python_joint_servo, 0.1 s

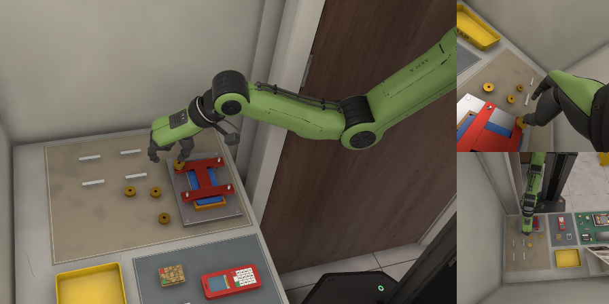R joints 28 4 83 -71 -8, 643 -202 913, 5 -14 -99, 100 8 3, 23, tips 15 20 125, 15 72 126, 6 43 74, -10 40 66. Torso joints 773. Base. Camera 670 477 1706, -15 -65 -74, -99 10 11
arm.servo_j([0.491, 0.068, 1.442, -1.243, -0.139])
arm.gripper.move(0.023)
arm.move_thumb(0.015, 0.020, 0.125)
arm.move_index(0.015, 0.072, 0.126)
arm.move_middle(0.006, 0.043, 0.074)
arm.move_ring(-0.010, 0.040, 0.066)
torso.move(0.773)
base.move(0.000, 0.000, 0.000)

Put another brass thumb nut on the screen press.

arm.servo_j([0.535, 0.043, 1.355, -1.163, -0.312])
arm.gripper.move(0.024)
arm.move_index(0.014, 0.073, 0.126)
arm.move_ring(-0.010, 0.040, 0.065)
